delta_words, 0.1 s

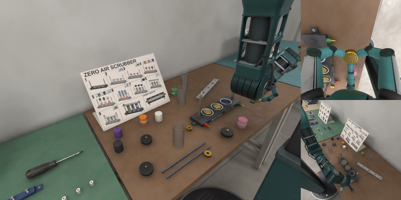R 482 459 657, 1 100 0, 12 0 -99, 32, tips 0 -25 136, 21 12 136, -21 12 136. Base. Camera 1336, -4 53 84, 100 8 0

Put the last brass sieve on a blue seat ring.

R left 19 up 14 near 3 ccw 3 tipleft 1 close 15t500508495i488492492m512493492 B500500500
